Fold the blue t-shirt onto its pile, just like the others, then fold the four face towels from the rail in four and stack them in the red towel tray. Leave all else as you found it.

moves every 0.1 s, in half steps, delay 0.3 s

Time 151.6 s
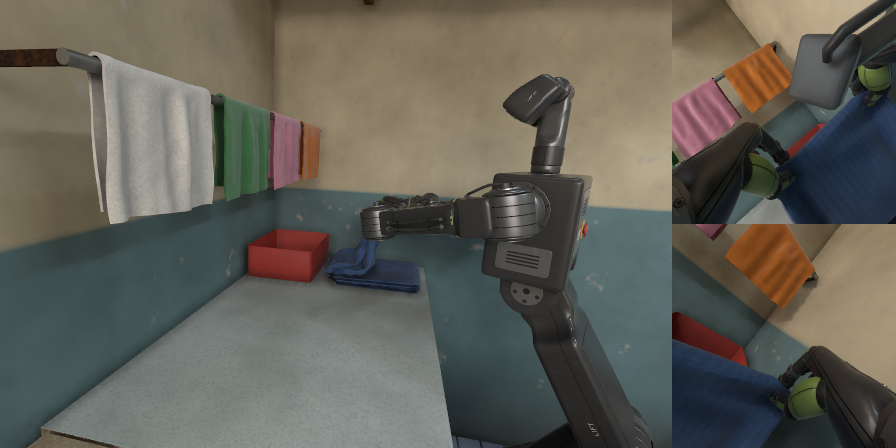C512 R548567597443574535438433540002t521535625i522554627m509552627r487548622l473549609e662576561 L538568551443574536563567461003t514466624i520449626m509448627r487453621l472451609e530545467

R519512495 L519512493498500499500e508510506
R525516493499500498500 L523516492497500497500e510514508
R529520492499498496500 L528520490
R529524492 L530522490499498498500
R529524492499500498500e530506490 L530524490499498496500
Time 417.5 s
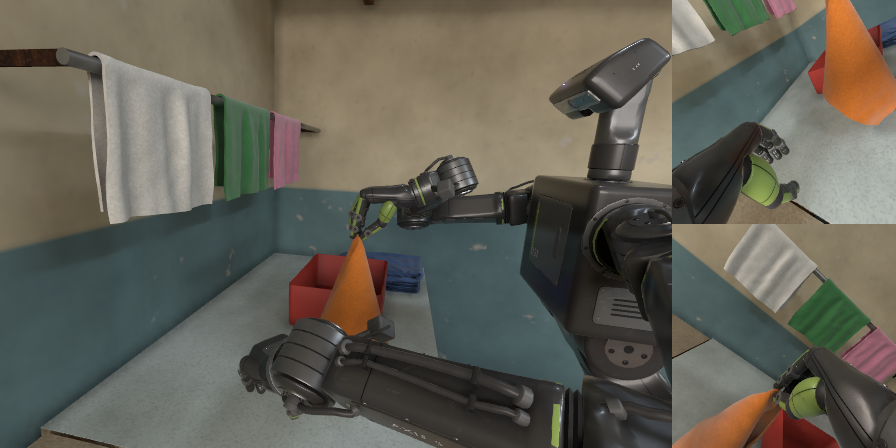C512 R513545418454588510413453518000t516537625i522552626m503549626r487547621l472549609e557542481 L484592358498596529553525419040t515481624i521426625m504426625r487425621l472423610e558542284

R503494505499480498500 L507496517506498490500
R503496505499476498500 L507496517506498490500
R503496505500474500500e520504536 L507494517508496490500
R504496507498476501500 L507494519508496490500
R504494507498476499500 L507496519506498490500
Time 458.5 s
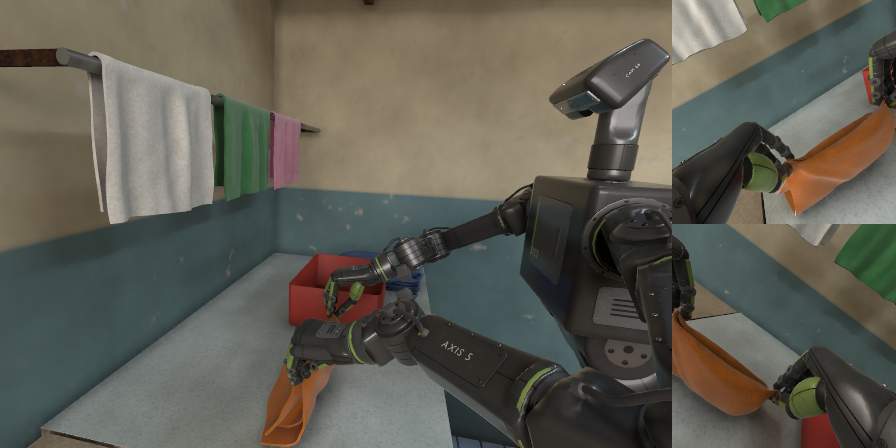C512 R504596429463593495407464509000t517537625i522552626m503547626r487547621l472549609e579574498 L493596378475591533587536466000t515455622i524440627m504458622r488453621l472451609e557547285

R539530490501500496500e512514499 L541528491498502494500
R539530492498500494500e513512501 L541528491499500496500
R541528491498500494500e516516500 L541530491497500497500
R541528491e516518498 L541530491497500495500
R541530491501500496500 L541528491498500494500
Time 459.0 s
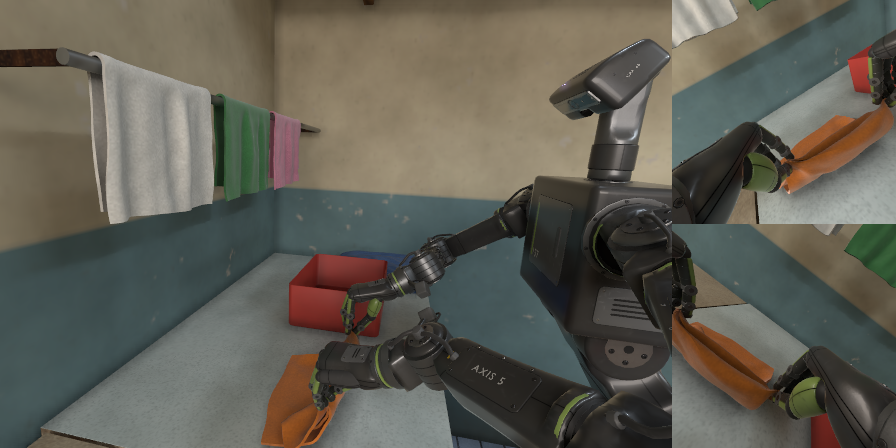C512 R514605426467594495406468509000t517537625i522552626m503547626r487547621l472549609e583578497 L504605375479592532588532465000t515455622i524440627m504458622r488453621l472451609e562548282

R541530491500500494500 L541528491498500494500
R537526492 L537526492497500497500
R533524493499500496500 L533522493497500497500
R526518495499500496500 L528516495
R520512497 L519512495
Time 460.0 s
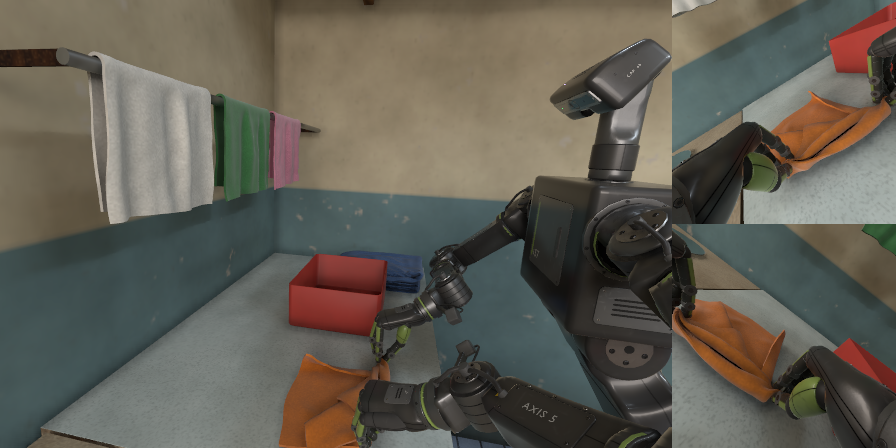C512 R530617422473596494404474510000t517537625i522552626m503547626r487547621l472549609e590586496 L519617371484594529590526464000t515455622i524440627m504458622r488453621l472451609e567550280

Rt503534483i497479491m502491495r500502501l500502500 Lt504474486i495524490m501502499r500499501l500498500
Rt501517492i499494496m501504498r499511501l498509501 Lt502492496i496511495m500493502r499492501l499493501
Rt499495499i499512500m499521502r499521501l498520501 Lt500514501i495495498m499477504r500483501l499482501
Rt497484500i499518500m498521501r499522500l500520500 Lt499525503i493487499m499477503r500480500l499478500
Rt498481501i499518500m499516499r501514499 Lt501529503i497488498m499476503r501487500l501484499
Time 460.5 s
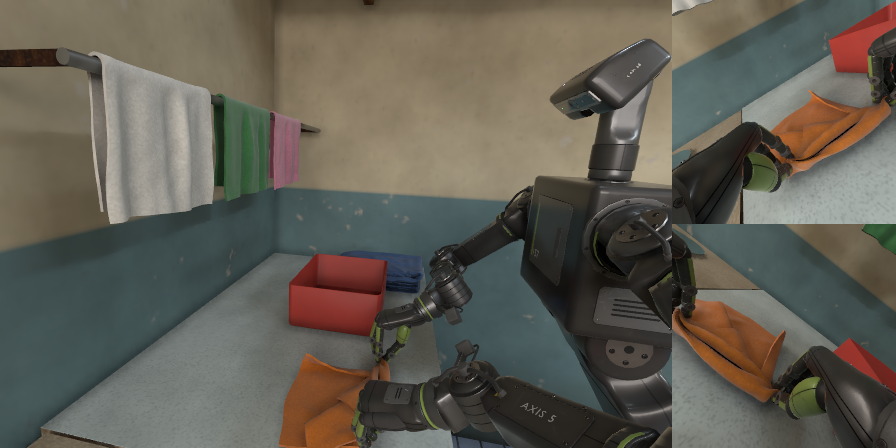C512 R530617422473596494404474510000t517537625i522552626m506548626r487548622l472550609e590586496 L519617371484594529590526464000t516454622i529442627m504457622r488452622l472450609e567550280

R502498501t499487500i499512499m500508498r501507499l501508499 Lt500517501i498491499m501488500r500491499l502491499
Rt500496500i500504499l501505500 Lt500505500i499497500r500495500
Rl501503500 Lt500499500r500496500
Ri500499500
Li501501500
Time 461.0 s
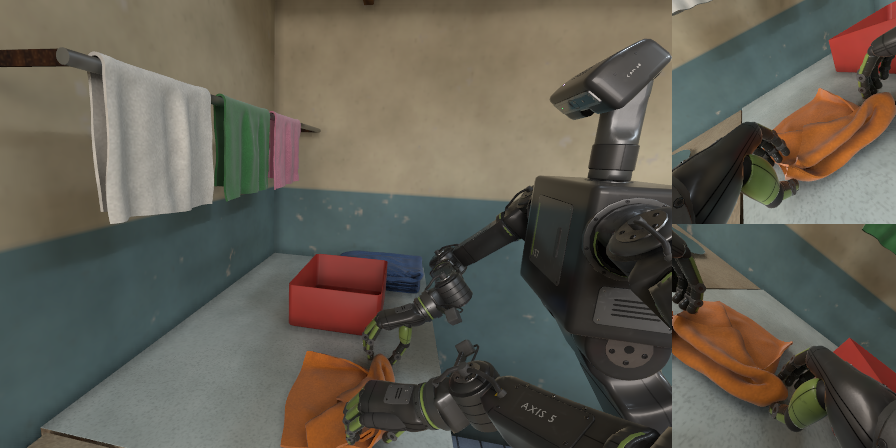C512 R530617422474596494404474510036t515521624i521573626m504571625r487572621l472573609e590586496 L519617371485595529590525464038t515481624i521427625m504428626r488430621l472426609e567550280

hold
Li500501500
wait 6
R505488503499500498500 L506486500
R509476502499500496500 L508474500499500498500
R509464502500500494500e482486501 L508464498497500495500
R504456501500500494500e475480498 L504458499496500493500
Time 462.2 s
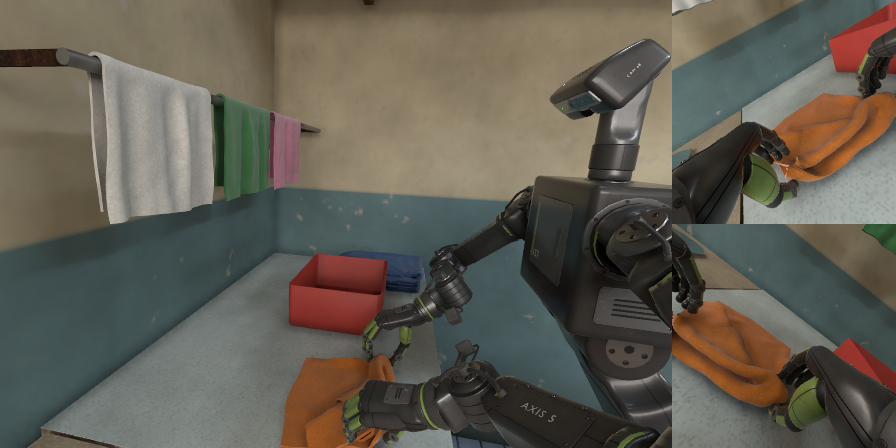C512 R530617422474596494404475510037t515521624i521572625m504573625r487573621l473575609e590585496 L519617371485595529590525464036t515479624i521428625m504427625r488427622l473426609e567549279

R496452501500500492500 L496452499496500493500
R486452502497500490500 L488450501494500493500
R472452503497500490500 L473452501494498491500
R458454505499502490500 L460454505494496491500
R447460504499502490500 L450460505494496491500
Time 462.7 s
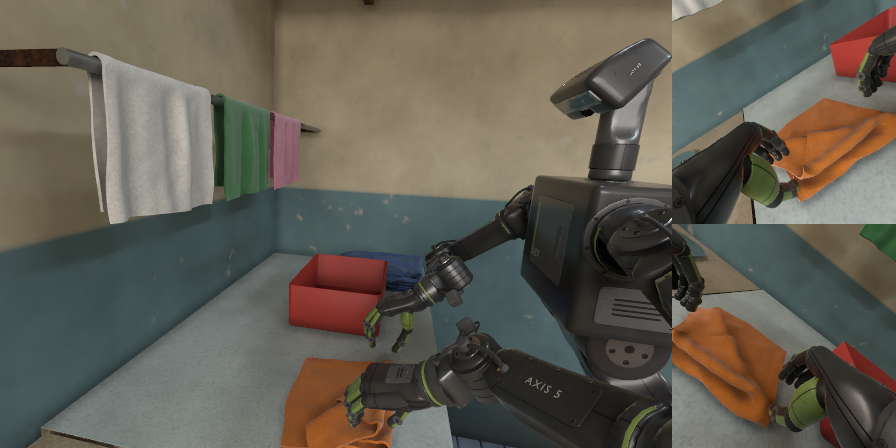C512 R531607422480598494402481510037t515521624i521572625m504573625r487573621l473575609e584581496 L519607370490596526591520464036t515479624i521428625m504427625r488427622l473426609e567544278

R443468503499500490500 L446466506494498491500
R445476504498500492500e468472488 L446476506494496493500
R450484505498500492500e472474489 L448484508494496493500e463498524
R450490505498502492500 L450490505494496493500
R447492504498502494500 L448490506494496493500
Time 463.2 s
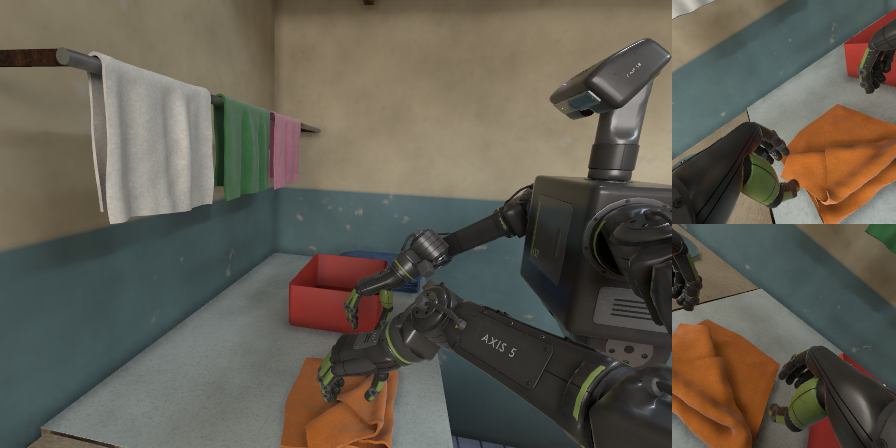C512 R518597422490599493401491510037t515521624i521572625m504573625r487573621l473575609e575574492 L507596371497598520593510465036t515479624i521428625m504427625r488427622l473426609e559543283

R449494503498502494500 L450494505495494495500
R453496504498502494500 L453494504495496497500
R464496504499500496500 L466496503497496497500
R474496505499500498500 L476496504
R488496503 L488496503
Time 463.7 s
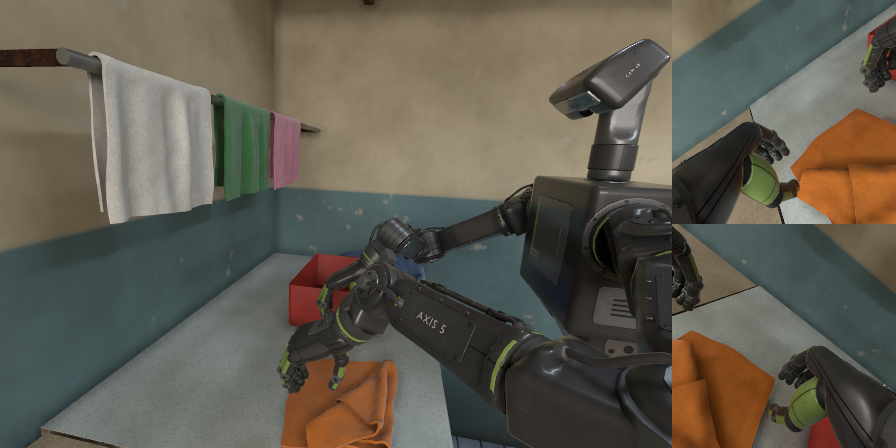C512 R503595423498600491401499512037t515521624i521572625m504573625r487573621l473575609e569569487 L492595372502599515595502469036t515479624i521428625m504427625r488427622l473426609e550543290

L499496502498500501500
hold
hold
R501502502 L499502502500498500500
R497504503 L495508503500496500500
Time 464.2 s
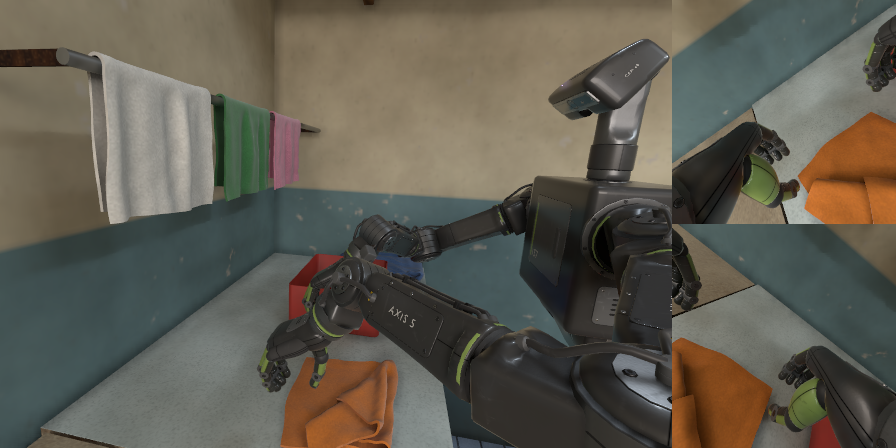C512 R498595423499600491401500512037t515521624i521572625m504573625r487573621l473575609e567568485 L487594372504599513596500470036t515479624i521428625m504427625r488427622l473426609e548544292

R495506503 L493512506500494500500
R492510502498502501500 L491514506502494499500
R492512502 L488516509502492499500
R492514502498502501500 L486518510500492500500
R492516502 L488520507500490500500
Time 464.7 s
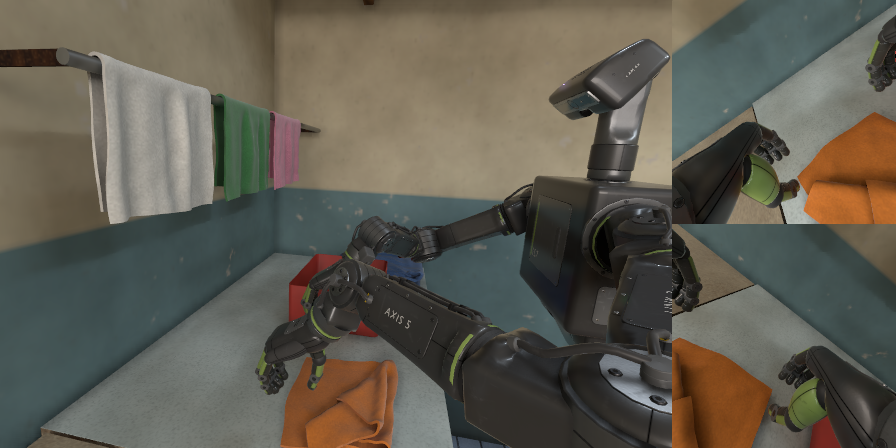C512 R497596424499600491401500512037t515521624i521572625m504573625r487573621l473575609e567568485 L486597373504599514596500474036t515479624i521428625m504427625r488427622l473426609e547545294

R493516504498502501500 L489522507502490501500
R493516504 L491522506502490501500
R495516503 L493520506500492500500
R497516503499500502500 L493520506500492500500
R496516501497502503500 L493520506500490500500
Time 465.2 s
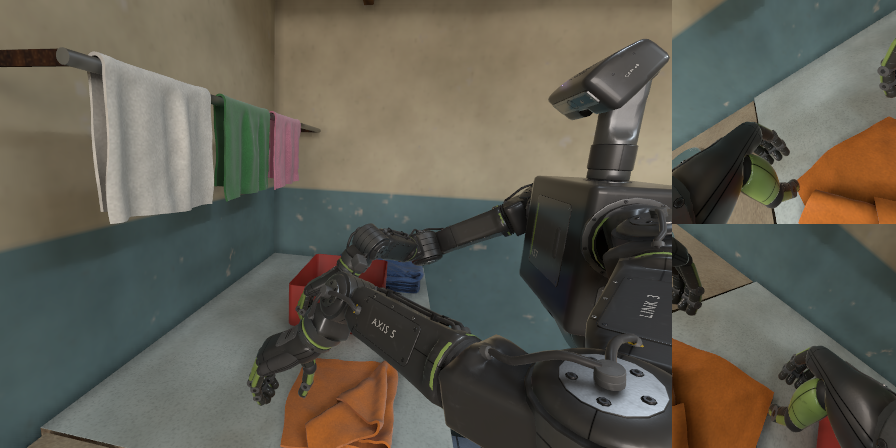C512 R493602424499599489401500514037t515521624i521572625m504573625r487573621l473575609e568570484 L481604375502599516598500483036t515479624i521428625m504427625r488427622l473426609e544549297

R497518503 L495522505502490499500
R499518502498502501500e502502499 L497522505502492499500
R501518502 L499522502501492502500
R501516502498500501500 L501522502501492502500
R502520501 L502526501500494500500e496510509
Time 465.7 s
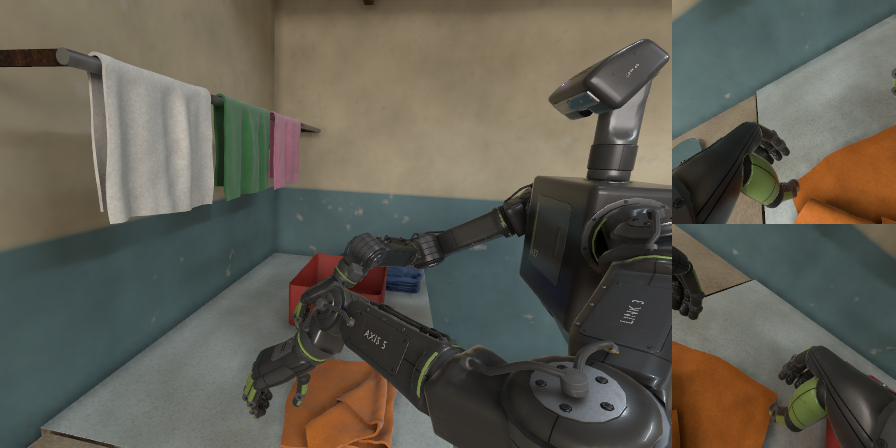C512 R492606424498599488401500515037t515521624i521572625m504573625r487573621l473575609e569572483 L479610376502599517600499490036t515479624i521428625m504427625r488427622l473426609e543553300

R501520504 L502526501e496506507
R502522501 L502526501
R502522501 L504524501
R502522501 L509518502
R502520501 L513510501
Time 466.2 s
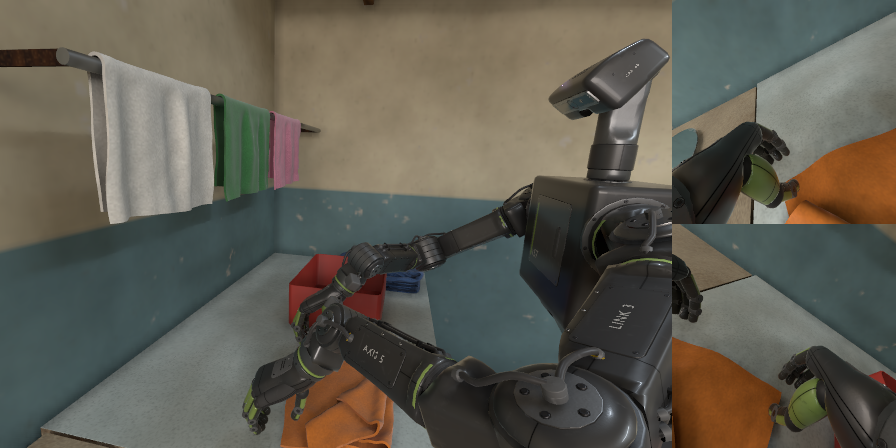C512 R491612425498599487401500515037t515521624i521572625m504573625r487573621l473575609e570574483 L479617376501599517600500495036t515479624i521428625m504427625r488427622l473426609e543555302

R504518501 L521502501
R502514501 L529498499
R502510501 L529498499
R502506501 L525498500
R502504501 L519498501
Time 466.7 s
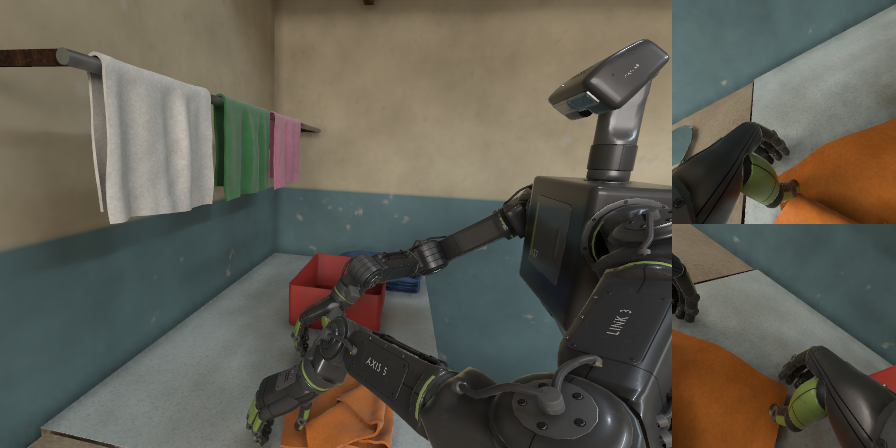C512 R492618424498599487401500515037t515521624i521572625m504573625r487573621l473575609e572577482 L482621376501599517600500495036t515479624i521428625m504427625r488427622l473426609e544557301

L513498501
L509498502
R502498501
hold
hold
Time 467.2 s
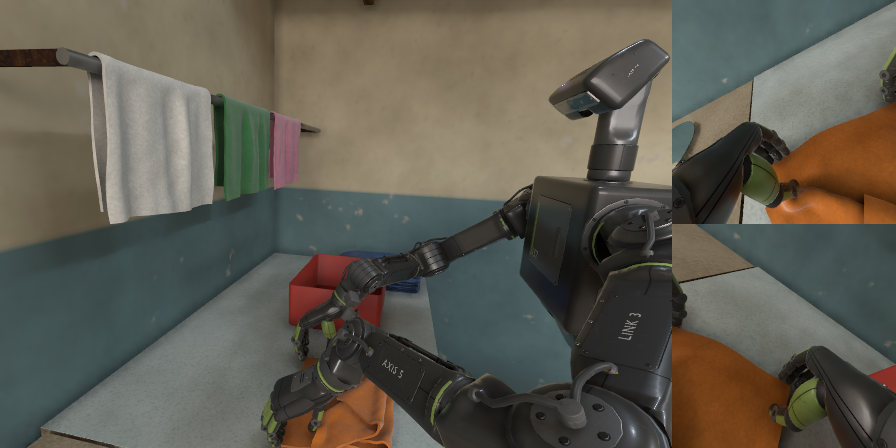C512 R492620424498599487401500515037t515521624i521572625m504573625r487573621l473575609e572577482 L487621376501599517600500495036t515479624i521428625m504427625r488427622l473426609e546557299

L502494501
R502498499498502501500 L502492501
L504490501
L506492500
R504498501 L508494500
R506498500 L509498502
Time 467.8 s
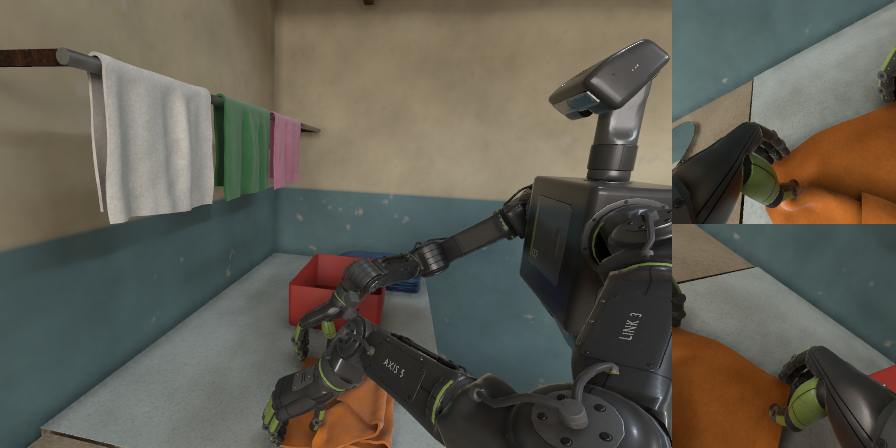C512 R492620424498599486401500516037t515521624i521572625m504573625r487573621l473575609e572578482 L487620376501599517600500495036t515479624i521428625m504427625r488427622l473426609e546557299

R506500500 L509500502
L507500502
L504500501
R502498501
hold
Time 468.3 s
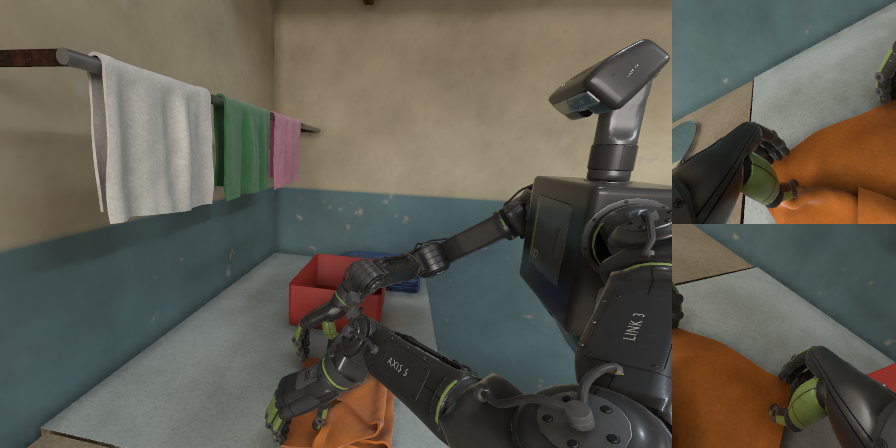C512 R492621424498599486401500516037t515521624i521572625m504573625r487573621l473575609e572578482 L488620376501598517600500495036t515479624i521428625m504427625r488427622l473426609e546557298

hold
R502500501 L504502501
R503502503500498500500 L504504501
hold
L502500501
hold
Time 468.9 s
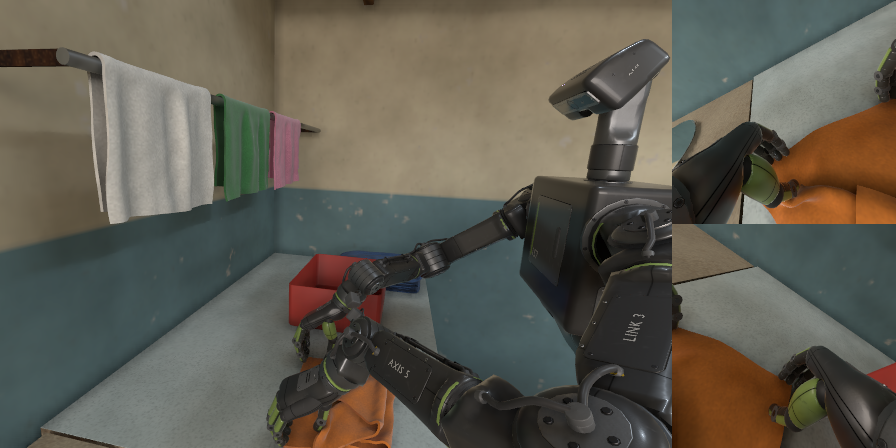C512 R492621424498599486401500516037t515521624i521572625m504573625r487573621l473575609e573578482 L489621376501599517600500495036t515479624i521428625m504427625r488427622l473426609e546557298

L502498501
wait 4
Lt499500500m500501500
hold
L503498503
hold
R502500501
R502502499 L502500501
R504504499 L502502501t501500500
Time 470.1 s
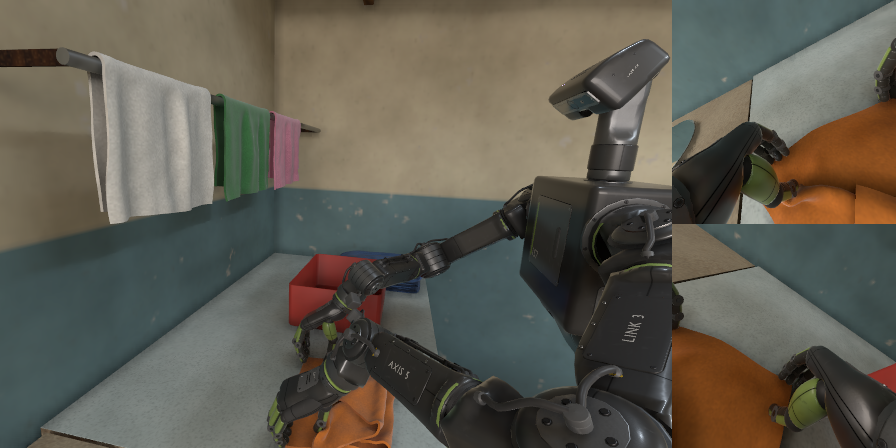C512 R492621424498599486401500515037t515521624i521572625m504573625r487573621l473575609e573578482 L489621376501599517600500495035t514478624i521428625m504428625r488427622l473426609e546557299

R504504499 L502502501
R502506501 L502502501m500499500
R502506501
Rt500501500m500500501 L502502501t500501500
L502504501
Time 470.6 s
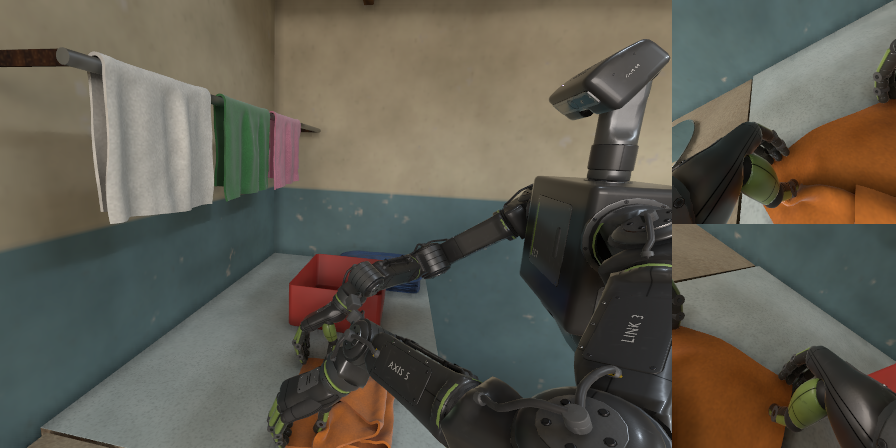C512 R492622424497599486401500515036t515521624i521572625m504572625r487573621l473575609e573579482 L489622376501599517600500495035t515478624i521428625m504428625r488427622l473426609e546558299

R504506501
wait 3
Rt500506500i500495500m500496501r500495500l500496500 Lt500495500i500505500m500504501r500505500l500504500
R506506500 L507504502
R510506499i500495500m500495500r500495500l500496500 L509504502i500505500r500505500l500504500
Rt500505500i500495500m500495500r500495500l500495500 L511504501t500496500i500505500m500505500r500505500l500505500
R511508501t500505500i500495500m500495500r500495500l500495500 L511504501t500496500i500505500m500505500r500505500l500505500
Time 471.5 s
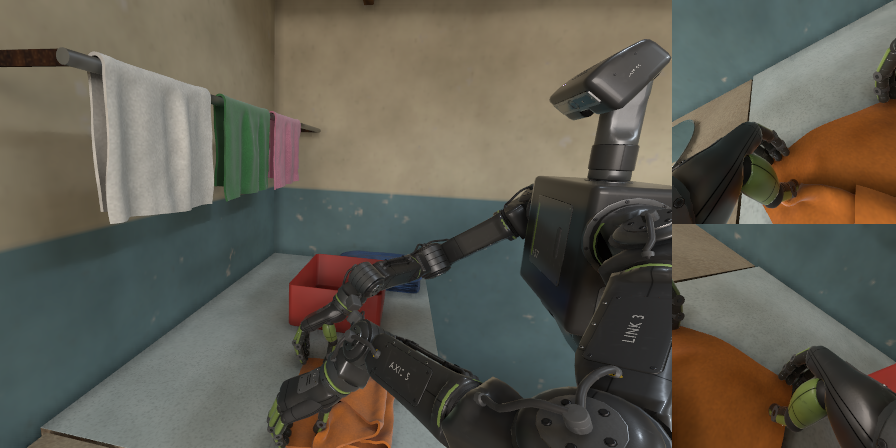C512 R492622424497599486401499515032t515523625i521570625m504571625r487570621l473573609e573579482 L489622376500599517600500495032t515477624i521431626m504430625r488430622l473428609e546558299

R513506501t500505500i500495500m500495500r500495500l500495500 L511506501t500496500i500506500m500505500r500505500l500505500
R513506501t500505500i500495500m500496500r500495500l500495500 L510504499t500496500i500506500m500504500r500505500l500505500
R511506501t500505500i500495500m500496501r500495500l500495500 L512504499t500496500i500506500m500504501r500505500l500505500
R510506499t500505500i500494500m500496501r500495500l500495500 L512506499t500496500i500506500m500504501r500505500l500506500
R510508499t500505500i500494500m500496501r500495500l500494500 L511506501t500496500i500506499m500504500r500505500l500506500
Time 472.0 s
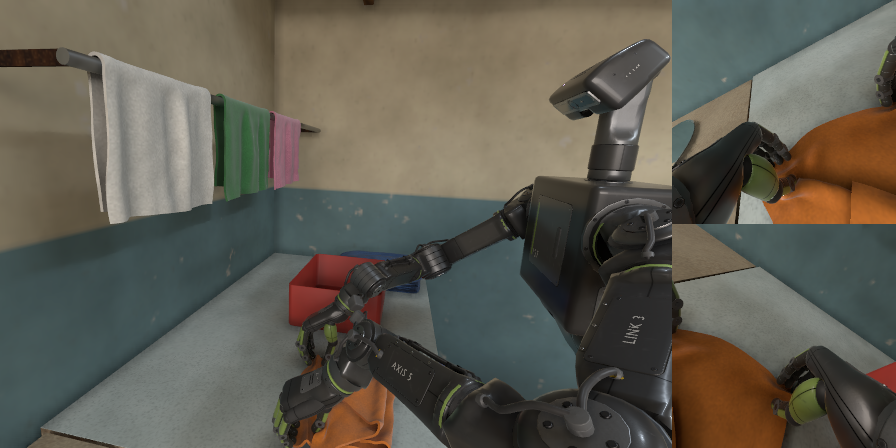C512 R494622424497599486401499515018t515531625i521562626m504565625r487562621l473566609e574579482 L490622376500599517600501495018t515471624i521438626m504436625r488437622l473435609e547558298

R511508501t500506500i500494500m500495500r500495500l500494500 L511506501t500496500i500507499m500505500r500505500l500506500
R511508501t500506500i500493500m499500500r500495500l500494500 L511506501t500495500i500506499m500504500r500505500l500506500
Rt500507500i500493499m500501500r500495500l500494500 L510504499t500495500i500505500m500504501r500506500l500506500
R509508502t500509499i500492498r500495500l500494500 L508506500t500494500i500506499m500504500r500506500l500506500
Rt500507498i500494498m500499500r500498500l500498500 Lt500493499m500505500r500506500
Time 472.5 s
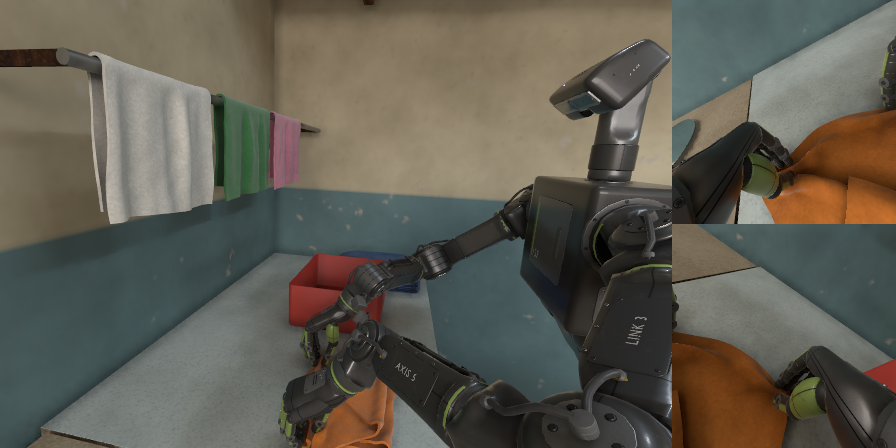C512 R495622423497599486401499515006t515537625i521555626m504560625r487554622l473557610e574580483 L491622376500599517600501495005t515465625i521447626m504443625r488444622l472444610e547558298

Rt502519493i499487496m500495499r500498500l500499500 Lt500490497i499507498m500503499r500505499
Rt503532485i498480492m500491497 L506506500t502475490i498515494m500507497
Rt505540478i497476489m500489496 Lt504463482i497521490m500510495
R504506501 Lt505460480i497524489m501511495
Rt506539479l500499500
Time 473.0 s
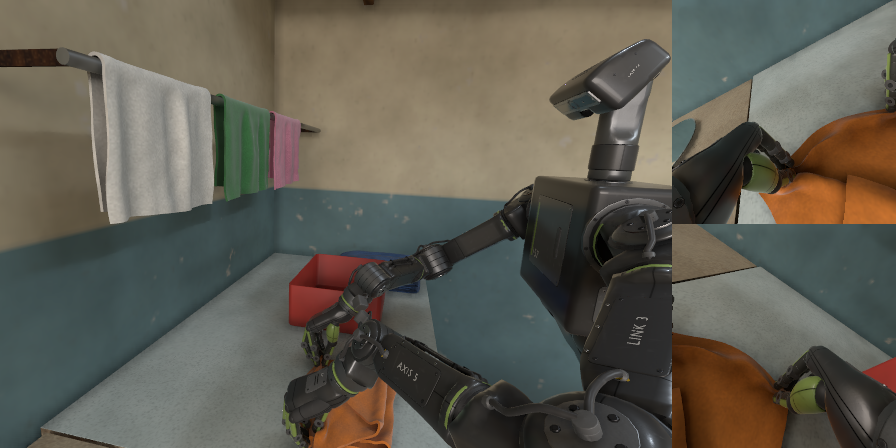C512 R495622423497599486401499515002t515539626i522553626m504559625r487549622l473551610e574580483 L492622376500598517600501495003t515464625i521448626m504445626r487452622l472451610e547558298

Lt505462480
Rt505539479r500499500 Lt505461479i496524488m500510495
hold
R504504501 L504502501500502500500
R504498501500500500500 L504498499
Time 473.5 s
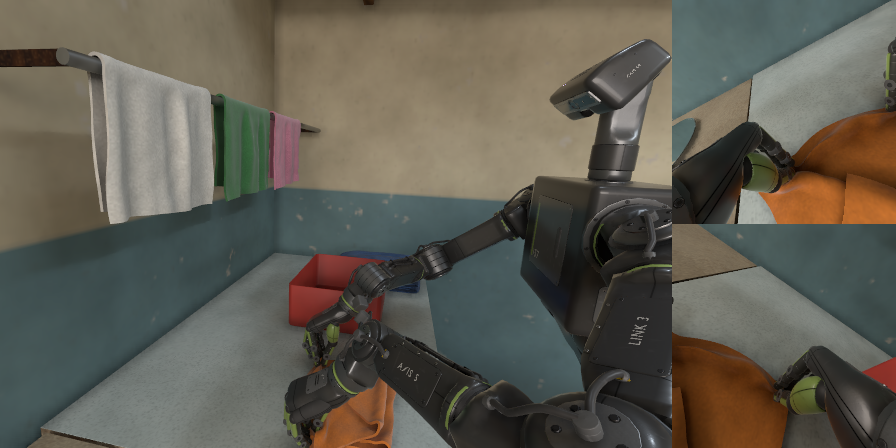C512 R496622423497599486401500515000t515540625i521553626m503557624r487548622l473550610e574580483 L492622376501598517600500495000t515462625i522448626m505447625r487453621l472451610e547558298

R506490500 L502490499500502500500
R507480502499502502500 L498480501501504502500
R507470502 L499470502501506504500
R506466500499500502500 L499464502501508504500
R506464500499500504500 L496464501501508504500
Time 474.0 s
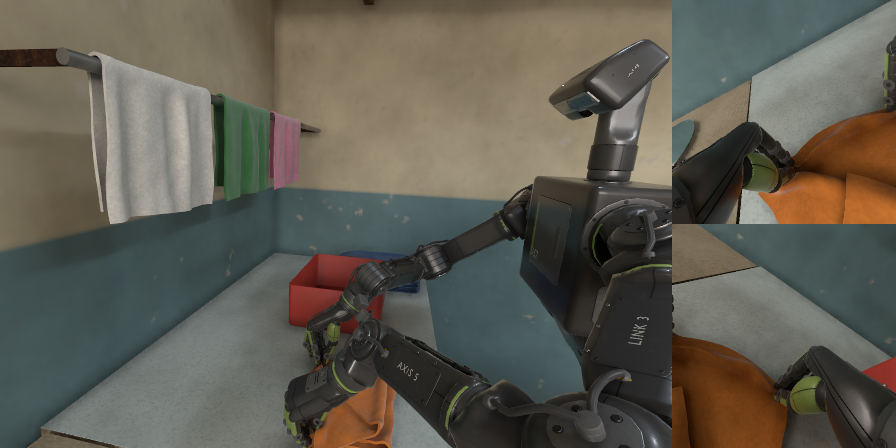C512 R496620423497599486401499516000t515541625i522553626m503556624r487548622l473550610e574580484 L492620376501598518600501493000t515461625i522448626m503448625r488453621l472451610e548557297

R504464501 L494464502501508502500
R504466501499502502500 L497466503501508502500
R504468501499502502500 L497468503501506504500
R504474501499500502500 L498474501501504502500
R504480501499500502500 L498480501501504502500
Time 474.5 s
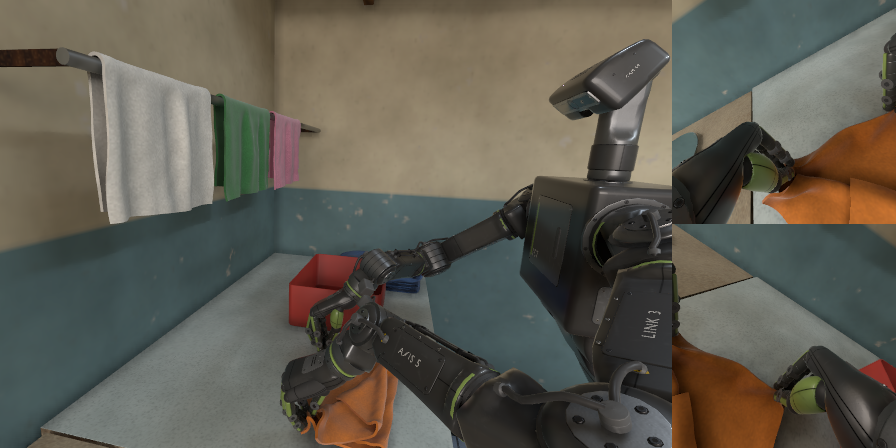C512 R497611423494599485401497517000t515541625i522553626m503556624r487548622l473550610e574578485 L490611376499598518599504485000t515461625i522448626m503448625r488453621l472451610e548553295

R504488501 L501486502
hold
hold
hold
hold
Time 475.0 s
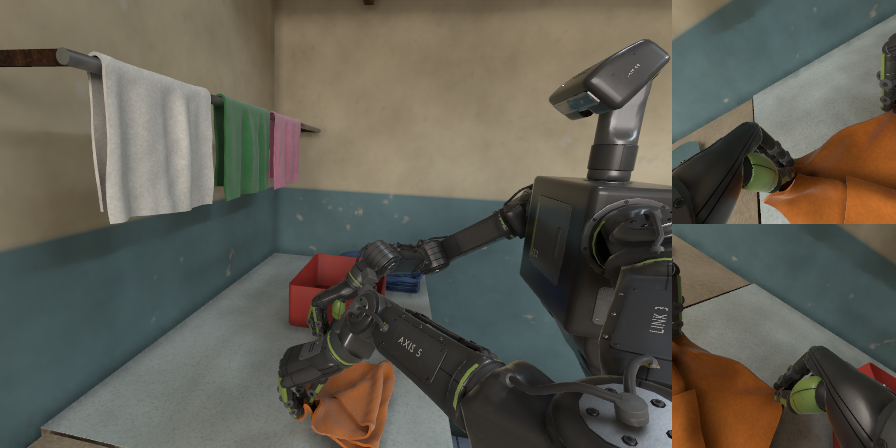C512 R497607423492598484402495517000t515541625i522553626m503556624r487548622l473550610e573577486 L489607376498598519598505483000t515461625i522448626m503448625r488453621l472451610e548551294

R502486501501500502500 L501488502501502502500
R502474501499500504500 L501476502501502504500
R502462501500502508500e494484508 L498462501500500508500
R501452504501502510500 L498452501501502510500
R499442504501502512500 L495442503503502510500
R499440502501502512500 L495438505503502510500
R499436502501502512500 L493438504503502512500e500474492
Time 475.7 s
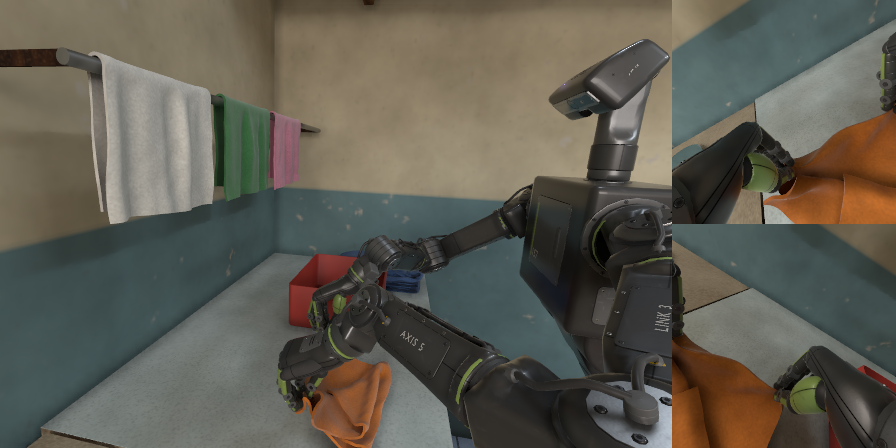C512 R497601423488598484402491518000t515541625i522553626m503556624r487548622l473550610e572574487 L489601376494598519598509482000t515461625i522447626m503448625r488453621l472451610e549549293

R497436503501502512500 L492436502503502512500e500478494
R497436503501502512500i497475488 L492436502503502512500e501484496
R497438503501502512500 L493438504503504512500e499486498
R495438505501500512500 L491438505504502514500e498488501
R493440506503500512500m501492496 L489438505504500514500e496484501
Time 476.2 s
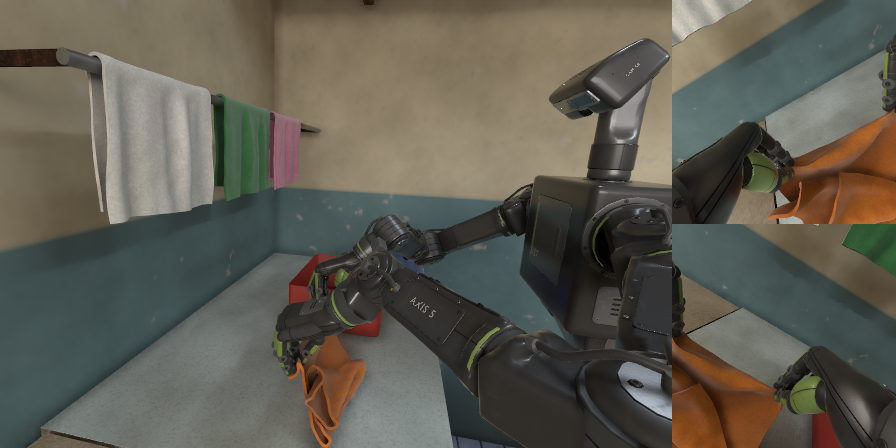C512 R495585424477596486404480520000t515541625i522553626m503556624r487548622l473550610e569569488 L486585377485596522596520481000t515461625i522447626m503448625r488453621l472451610e549544291

R491438505504500514500 L489438505504500514500e496484501
R489438505502500514500 L489440505502500514500t505462480
R487438506502500514500 L487440506502500514500
R485440506504500514500 L488440507504500514500
R485440506504500514500 L485438506504500514500
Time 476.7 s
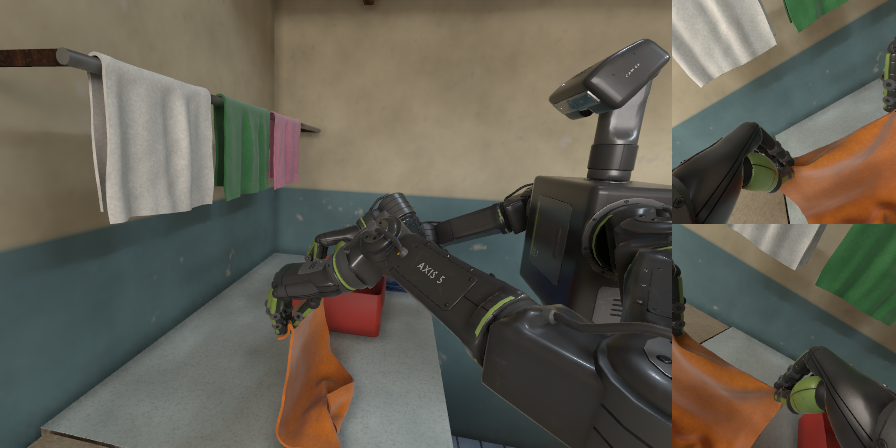C512 R492568425465593488407468519000t515541625i521554627m503557625r487548622l473550610e566563488 L482568378473593525593532480000t515461625i522447626m503448625r488453621l472451610e549540291

R486440508502500514500e490472503 L485440506502500514500
R484440509502500514500e490470503 L483440507504500514500
R484440509504500514500e490470501 L484440509504500514500
R483440507504500514500e489472497 L484440509502500514500
R483440507502500514500e491474496 L485440506501500512500
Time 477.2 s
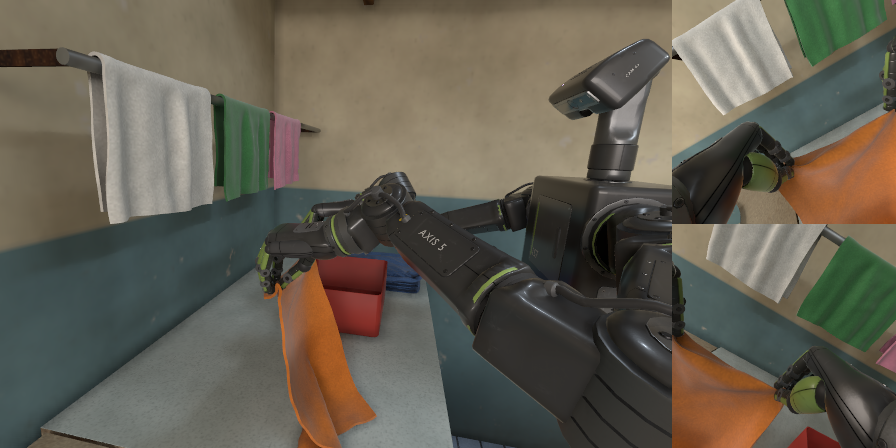C512 R487552426454588490412456519000t515542625i521554627m503557625r487548622l473550610e563555488 L477552379462588527588544481000t515460625i522447627m503448625r488453621l472451610e547537292

R483442507501500512500e491472496 L483440507503500512500
R483440507501500512500 L483440507504500514500
R484442509504500514500 L481442507504500514500
R484442509504500514500 L482442509503500512500
R483446507501500512500 L484446509501500512500
